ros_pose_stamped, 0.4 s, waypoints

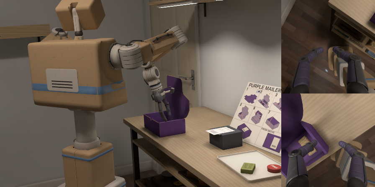R 345 -254 960, 17 -25 -95, -97 -24 -11, 60, tips 0 -38 146, 0 38 147. L 330 227 1015, 35 0 -94, -1 -100 0, 24, tips 0 21 146, 0 -20 147. Base. Camera -1285 -1198 1458, 81 55 -19, 55 -83 -6
right_pose: {position: {x: 0.3448, y: -0.2542, z: 0.9602}, orientation: {x: 0.773, y: -0.617, z: 0.144, w: 0.045}}
right_gripper: {position: 0.0595}
right_thumb: {thumb_x: 0.0000, thumb_y: -0.0384, thumb_z: 0.1458}
right_index: {index_x: 0.0000, index_y: 0.0377, index_z: 0.1467}
left_pose: {position: {x: 0.3301, y: 0.2270, z: 1.0151}, orientation: {x: -0.984, y: 0.004, z: -0.176, w: 0.001}}
left_gripper: {position: 0.0245}
left_thumb: {thumb_x: 0.0000, thumb_y: 0.0209, thumb_z: 0.1461}
left_index: {index_x: 0.0000, index_y: -0.0202, index_z: 0.1469}
base: {forward: 0.0000, left: 0.0000, turn_left: 0.000}

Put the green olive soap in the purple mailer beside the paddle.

right_pose: {position: {x: 0.2777, y: -0.3342, z: 0.9402}, orientation: {x: 0.577, y: -0.810, z: 0.071, w: 0.077}}
right_gripper: {position: 0.0596}
right_thumb: {thumb_x: 0.0000, thumb_y: -0.0382, thumb_z: 0.1458}
right_index: {index_x: 0.0000, index_y: 0.0381, index_z: 0.1467}
left_pose: {position: {x: 0.3303, y: 0.2272, z: 1.0145}, orientation: {x: -0.984, y: 0.004, z: -0.176, w: 0.002}}
left_gripper: {position: 0.0239}
left_thumb: {thumb_x: 0.0000, thumb_y: 0.0201, thumb_z: 0.1463}
left_index: {index_x: 0.0000, index_y: -0.0200, index_z: 0.1471}
